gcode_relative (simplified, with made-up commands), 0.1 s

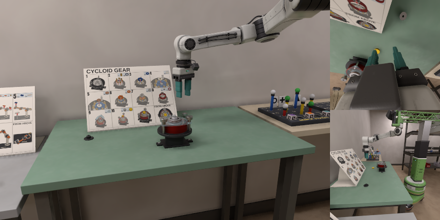R 794 214 148, 0 0 -100, 46 -89 0, 44. Base. Camera -262 557 389, 93 -23 -28, -24 -97 -1

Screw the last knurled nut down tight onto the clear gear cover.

G91 G1 X14.4 Y-9.1 Z-3.4 A0.0 B0.1 C4.2 S44.1
